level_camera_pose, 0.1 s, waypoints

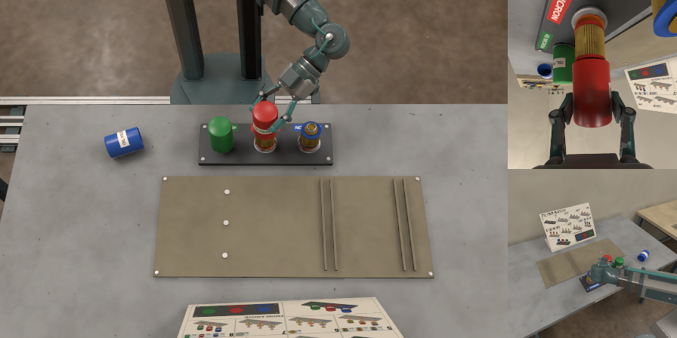R 6 1023 604, -67 50 -55, 64 0 -77, 58. Base. Camera 1167, -2 91 42, 100 2 0
R501756401433550445564500423058 B500500500

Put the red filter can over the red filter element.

R501757402433550444564499423049
